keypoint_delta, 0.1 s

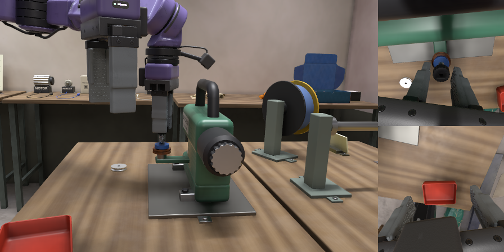R -101 47 414, 0 100 0, 49 0 -87, 94. L -51 126 650, 0 100 0, -14 0 -99, 35. Base. Camera 262, 1 19 98, 100 -3 0

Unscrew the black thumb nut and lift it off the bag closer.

R500500500 L500500500502500499496500499 B500500500
